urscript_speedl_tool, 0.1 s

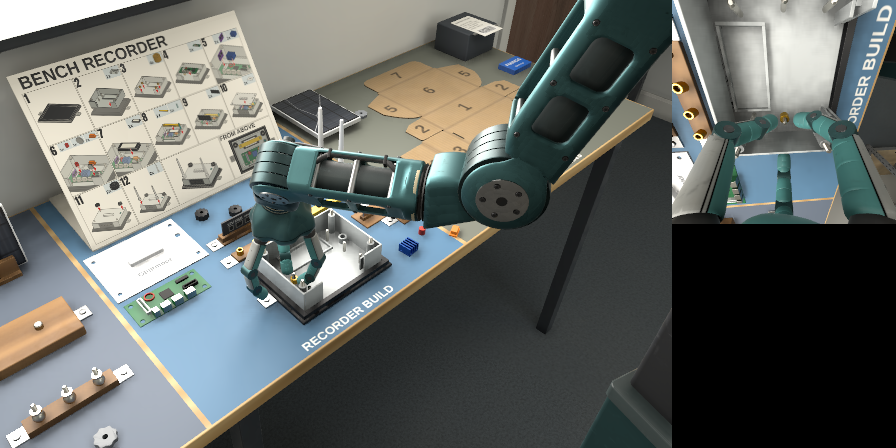R -69 654 643, 4 100 -5, 20 -6 -98, 44, tips 0 -18 153, 19 11 153, -44 25 153. Base. Camera 1486, 0 65 76, 100 -1 0

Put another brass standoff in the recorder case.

speedl(in_tool([0.001, 0.002, -0.047, 0.00, 0.00, 0.00]), a=5)
rq_move(180)
set_thumb([0.000, 0.000, 0.000])
set_index([0.000, 0.000, 0.000])
set_middle([0.000, 0.000, 0.000])
set_base([0.000, 0.000, 0.00])
